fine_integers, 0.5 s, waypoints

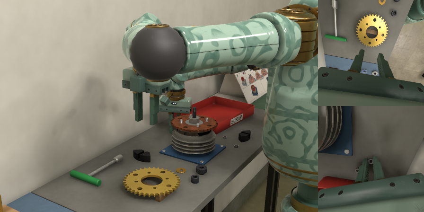R 513 -84 855, 0 1 -100, 94 34 0, 12. L 359 305 1051, 0 0 -100, -100 1 0, 34. Base. Camera -196 1081 1402, 53 -79 -32, -83 -56 0
51283,-8431,85467,-18048,-25667,-62,1223,35931,30546,105135,-22085,22311,-72,3377,0,0,0

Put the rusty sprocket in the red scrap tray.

51247,-8413,87694,-18197,-25516,-143,2323,35928,30560,105135,-22085,22310,-73,3377,-2,0,1
